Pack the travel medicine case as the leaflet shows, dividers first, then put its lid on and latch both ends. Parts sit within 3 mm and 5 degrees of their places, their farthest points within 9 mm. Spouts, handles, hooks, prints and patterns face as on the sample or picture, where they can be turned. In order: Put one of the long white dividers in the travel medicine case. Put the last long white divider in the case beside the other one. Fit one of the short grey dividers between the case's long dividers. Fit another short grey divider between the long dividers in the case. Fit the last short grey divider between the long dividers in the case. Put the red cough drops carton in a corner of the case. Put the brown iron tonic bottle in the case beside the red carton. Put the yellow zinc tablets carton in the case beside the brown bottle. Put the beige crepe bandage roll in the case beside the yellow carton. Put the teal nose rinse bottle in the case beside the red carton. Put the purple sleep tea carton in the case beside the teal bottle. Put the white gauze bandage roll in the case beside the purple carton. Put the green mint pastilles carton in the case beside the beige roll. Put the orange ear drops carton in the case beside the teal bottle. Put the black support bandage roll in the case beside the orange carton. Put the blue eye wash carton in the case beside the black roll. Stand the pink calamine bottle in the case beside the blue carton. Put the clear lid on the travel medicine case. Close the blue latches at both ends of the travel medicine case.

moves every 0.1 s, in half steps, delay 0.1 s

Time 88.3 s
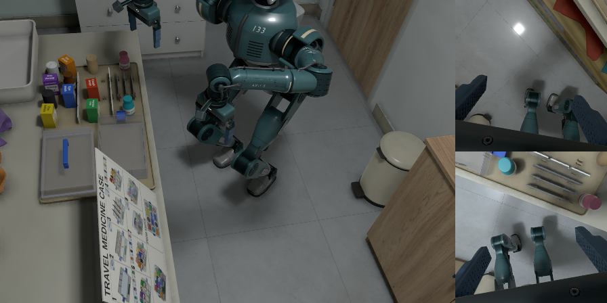C550 R449737562500600499427500568110e449696636 L510759480501600500427500568110e582715499

hold
R500494500 L500494500
R500482500e500482500 L500482500e500482500
R500466500e500464500 L500466500e500464500
R500454500e500456500 L500452500e500456500
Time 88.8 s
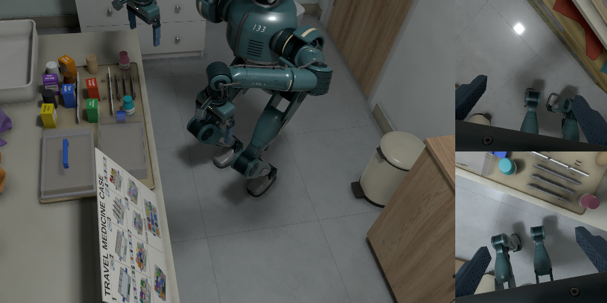C550 R449734562500600499427500568110e450695636 L510756480501600500427500568110e582714499

R500450500e502456499 L500450500e498456501
R500454500e502458499 L500454500e498456501
R500458500e500460500 L500458500e500458500
R500458500e500458500 L500460500e500458500
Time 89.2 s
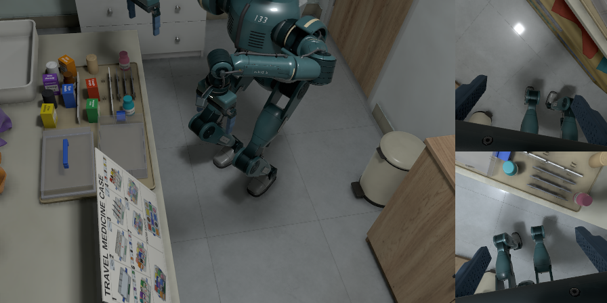C550 R449724562500600499427500568110e450685636 L510746480501600500427500568110e582704499

R500464500e500460500 L500464500e502460499
R500476500e496464501 L500474500e503466497
R500490500 L500490500
hold
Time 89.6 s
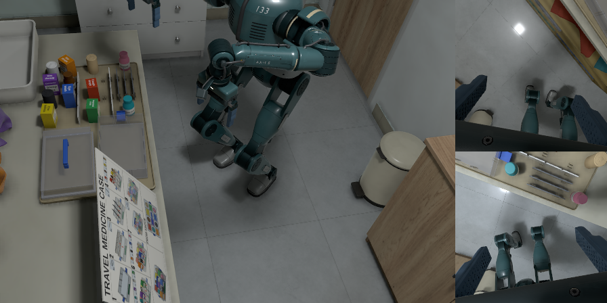C550 R449717562500600499427500568110e450676636 L510739480501600500427500568110e582695499

hold
hold
hold
hold
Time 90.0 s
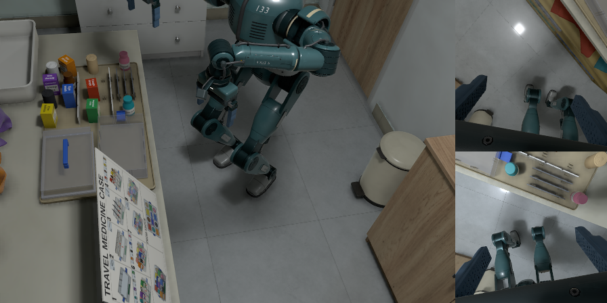C550 R449717562500600499427500569110e449676636 L510739480501600500427500568110e582695499

B503503499
B508507497
B513512494
B517517492
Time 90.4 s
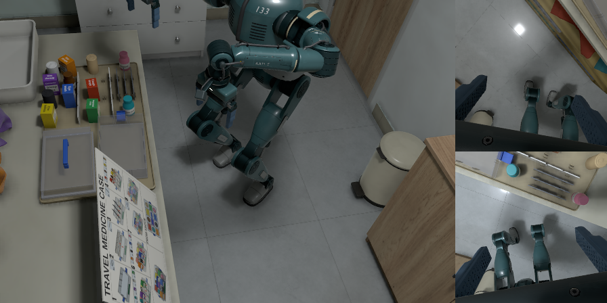C550 R449717560500600499428500569110e449676635 L510739477500600500427500569110e582695496

B522521491
B526524490
B529527488
B532530486
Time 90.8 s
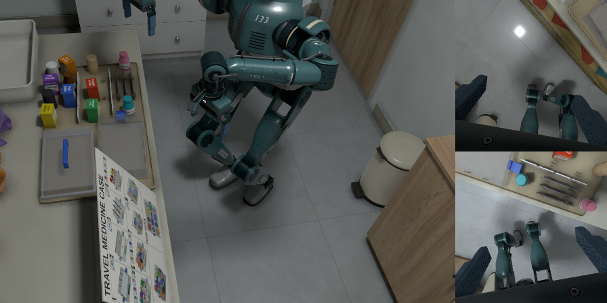C550 R447717549500600499430500571110e450676625 L505739465501600500429500571110e578695483

B535532485
B537534485
B538535484
B540537483
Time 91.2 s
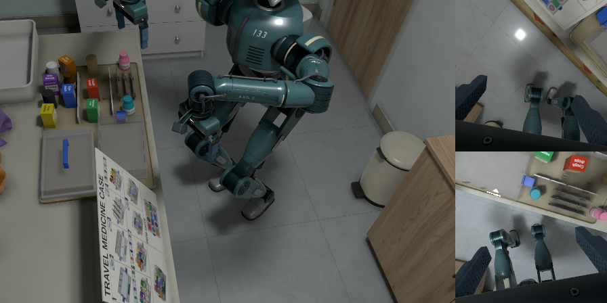C550 R444717533500600499433500574110e450676609 L498739446501600500433500574110e572695462

B539537484
B539536484
B538535484
B537534484
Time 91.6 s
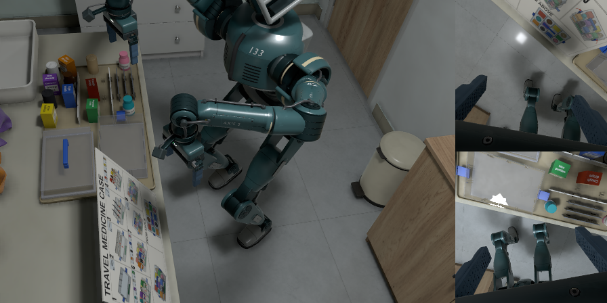C550 R440717515500600499437500577110e449676591 L489739426501600500436500577110e564695438

B534532486
B531529487
B528526488
B525523490
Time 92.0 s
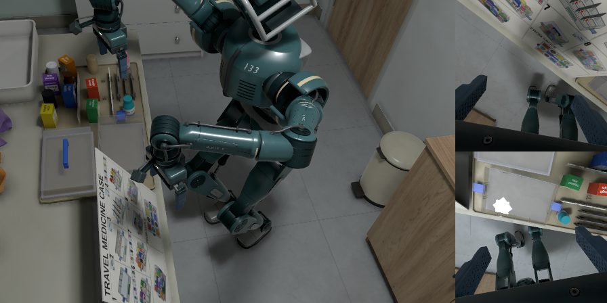C550 R435717500500600499440500580110e448676575 L481739408501600500440500580110e555695417

B521519492
B516515493
R501500502 B511511495
B506506497
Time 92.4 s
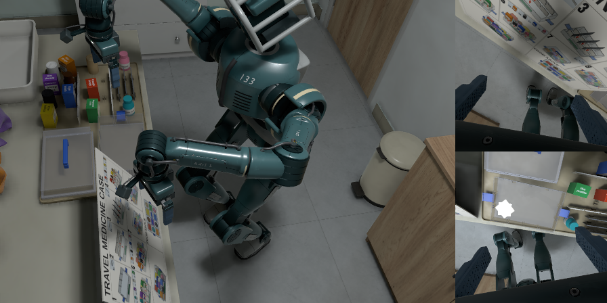C550 R432717492500600499442500582110e447676565 L475739399501600500442500581110e550695404

hold
hold
hold
hold
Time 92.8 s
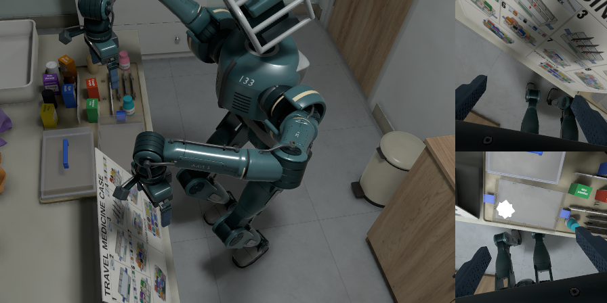C550 R432717491500600499442500582110e446676563 L475739398501600500442500581110e549695402

hold
hold
R498506507500506500460 L508502506500506500500
R497516516500514500460 L520506508500514500500
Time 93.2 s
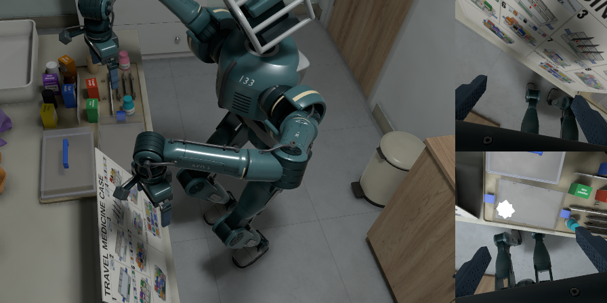C550 R432717491500600499443500582109e446676563 L475739398501600500442500582110e549695402

R493526530500522500460 L534512514500524500500
R490534539500532500460 L545516520500532500500
R489540542500536500460 L551518525500534500500
R490542544500536500460 L553518524500536500500
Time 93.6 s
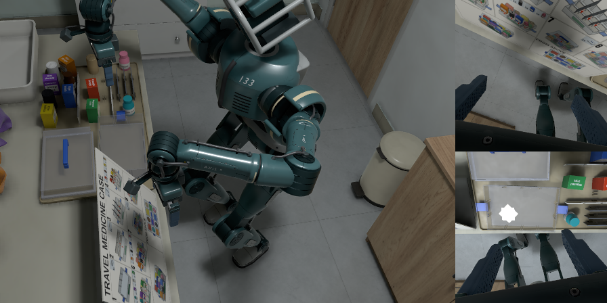C550 R430724498500600499460500592073e445678570 L483742402500600500459500591110e556697399

R490542546500538500460e501510544 L555518523500538500500e551512489
R490540546500538500460e496518544 L555518525500536500500e550512491
R490540546502538499463e488532544 L555520525501538497500e548516492
R488542544502536499500 L553520524501538497500e546520493
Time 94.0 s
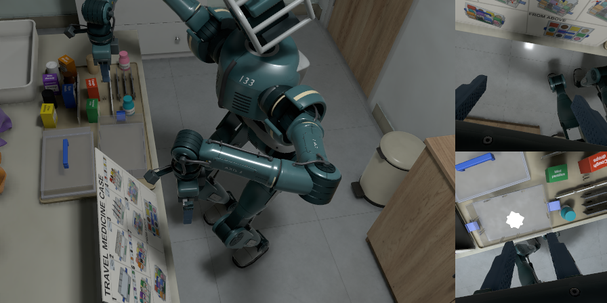C550 R428733508500600499488501599037e445681580 L495746407500600500486500599110e567700396

R488544544500536500500e490538544 L553518524500536500500e547520494
R490540546500536500500e492542545 L550516521500532500500e543518496
R490540546500538500500e495540542 L538512517500526500500
R490542544500538500500e495544542 L525510510501518497500
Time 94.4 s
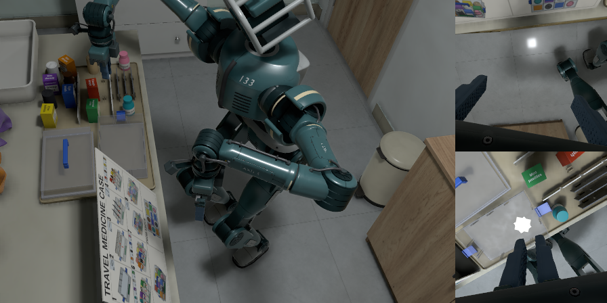C550 R425742518500600499516501599013e442689589 L506750412500600500513500599110e578705395

R490542544500536500500e497542541 L510504505
R488542544500536500500e503538539 L503502503
R490542544500538500500e503544539 L501500502500500500500
R490542546502538499500e505546539 L500500500
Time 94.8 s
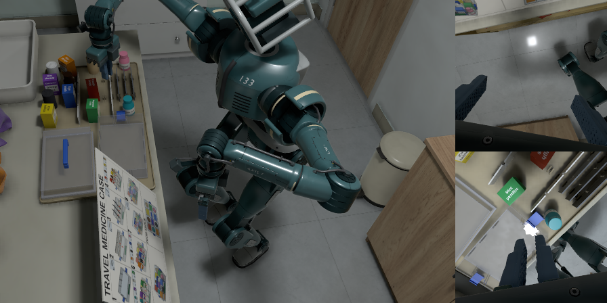C550 R423752527500600499543501590013e442698599 L508751413501600500518500598110e580706395

R489540546502536499500
R488540544500536500500
R490542544500538500500e514546540
R490542546500538500500e514548535
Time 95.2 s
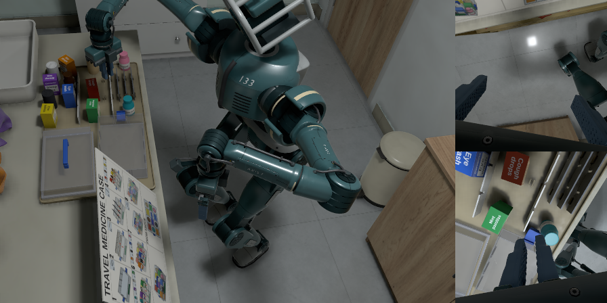C550 R420761537500600499567501574013e444708607 L508751413501600500519500598110e580706395

R490542546500538500500
R490542544501536502500
R490542544501536502500
R490540544500536500500
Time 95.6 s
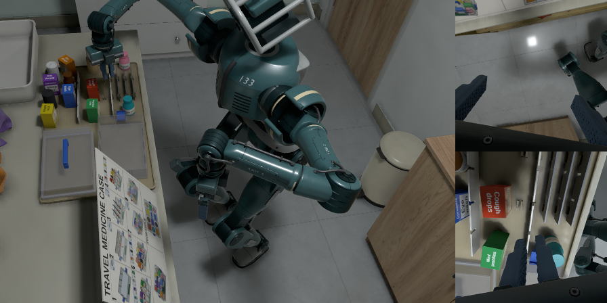C550 R418770547499600499585501552013e448717615 L508751413501600500519500598110e580706395

R490540544500536500500
R489538542502534499500
R492528530502526499500
R495520521500518500500
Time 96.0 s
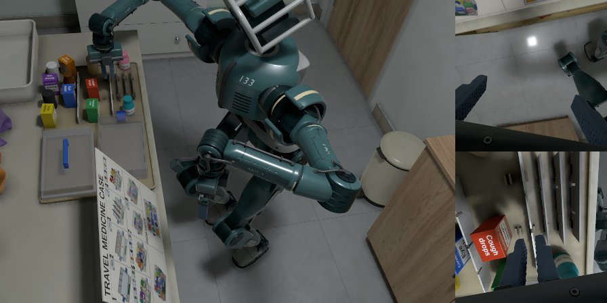C550 R416779556500600500596500528013e453725621 L508751413501600500519500598110e580706395

hold
hold
hold
R500500500
R500502500
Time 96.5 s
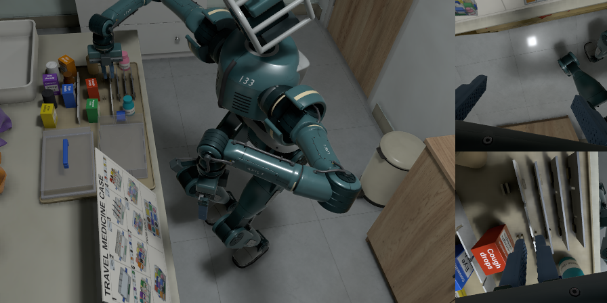C550 R415780558500600499597500523013e454726622 L508751413501600500519500598110e580706395

R499516503
R499534503
R499550504
R499556504
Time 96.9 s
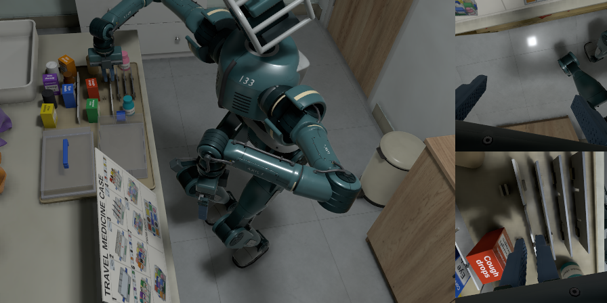C550 R415786558500600499597500523013e455727622 L508751413501600500519500598110e580706395

R499550503
R500536500
R500518500
R500506500
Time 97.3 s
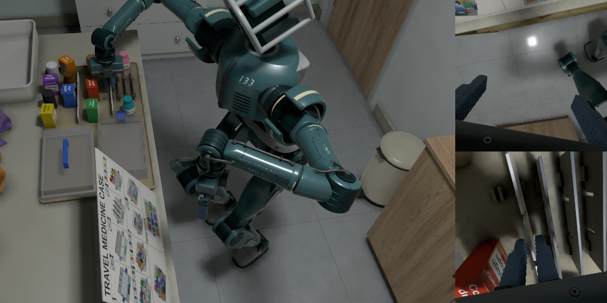C550 R415795559500600500597500523013e454727622 L508751413501600500519500598110e580706395

R500500500
R500500500501500502487
hold
hold
hold
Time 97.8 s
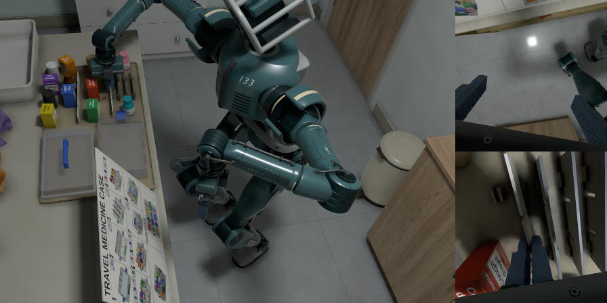C550 R415795559499600500597501523003e454727622 L508751413501600500519500598110e580706395

R500498500
R500488500
R500472500
R500450500500500500500
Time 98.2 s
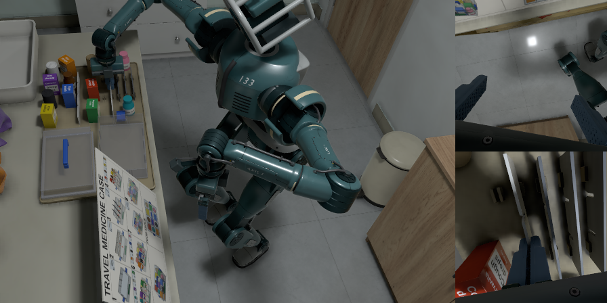C550 R415794559499600500597501523002e454727622 L508751413501600500519500598110e580706395

R500432500
R500424500
R500426500
R500444500
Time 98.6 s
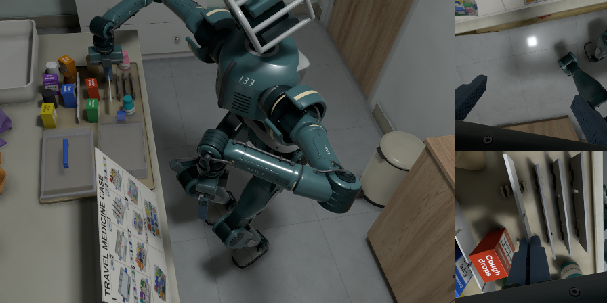C550 R415781559499600500597501523002e455727623 L508751413501600500519500598110e580706395

R500464500
R498484501
hold
R500500500
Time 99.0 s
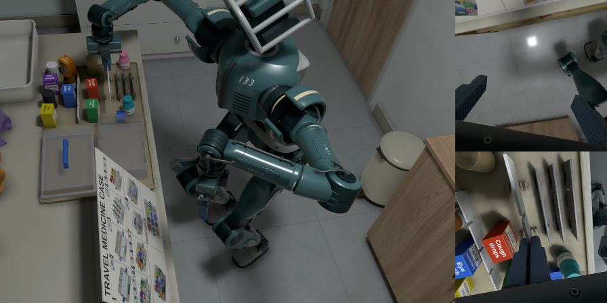C550 R415772559499600500597501523002e455726622 L508751413501600500519500598110e580706395

hold
R501500496
R504500482
R508502463
R513502434500502500500
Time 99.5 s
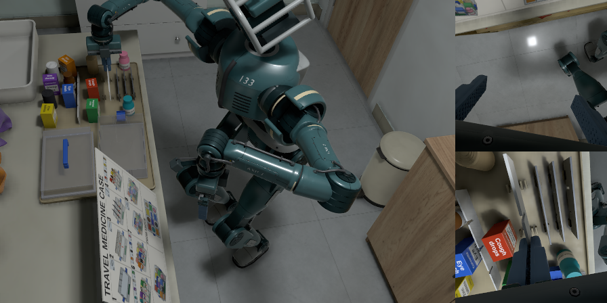C550 R415772557499600500597501523002e454725622 L508751413501600500519500598110e580706395

R518502411e449466444
R522502397502502499500e442464429
R523502395
R523502395500502500500
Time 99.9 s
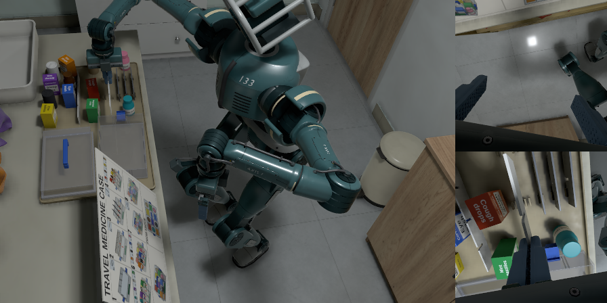C550 R419773540499600501598500522002e443718610 L508751413501600500519500598110e580706395

R523502395501504502500
R522502393e461468399
R523502395500502500500e469472399
R522502397500502500500e477480396
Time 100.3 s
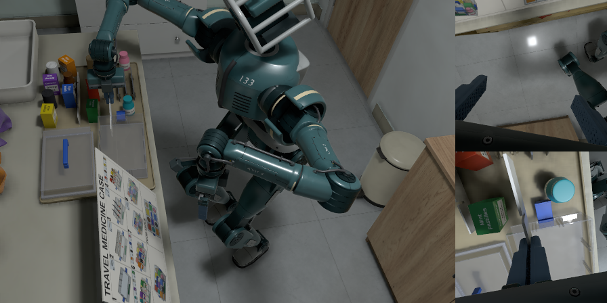C550 R424773516499600502598501520002e433711589 L508751413501600500519500598110e580706395

R520502404500502500500e484488404
R515502427e492492427
R509500452500500500500
R505500477
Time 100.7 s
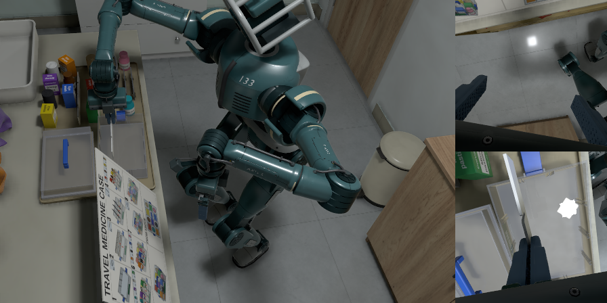C550 R429774496499600503598500518002e429708569 L508751413501600500519500598110e580706395

hold
hold
hold
hold
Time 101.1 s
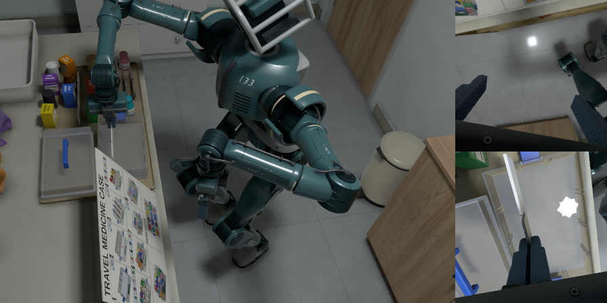C550 R429774493499600503598500518002e429707566 L508751413501600500519500598110e580706395

hold
R498524501
R498544501
R500540500
R499522498
